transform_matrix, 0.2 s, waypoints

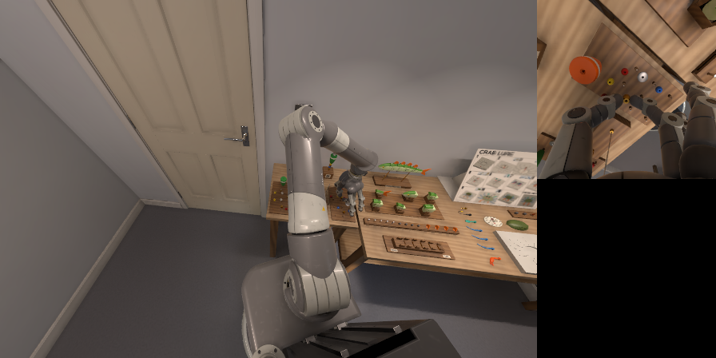R 415 -402 66, 0 0 -100, -98 -20 0, 10, tips 0 -18 175, 30 100 173, 0 15 177, -30 100 173. Camera 14 134 867, 61 -18 -77, -29 -96 0
matrix: 0.196 -0.981 0.000 0.415 -0.981 -0.196 -0.001 -0.402 0.002 0.000 -1.000 0.066; gripper: 0.010; thumb: 0.000 -0.018 0.175; index: 0.030 0.100 0.173; middle: 0.000 0.015 0.177; ring: -0.030 0.100 0.173

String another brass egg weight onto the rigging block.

matrix: 0.171 -0.985 0.000 0.415 -0.985 -0.171 -0.001 -0.399 0.001 0.000 -1.000 0.094; gripper: 0.000; thumb: 0.000 -0.014 0.174; index: 0.030 0.100 0.174; middle: 0.000 0.010 0.175; ring: -0.030 0.100 0.174
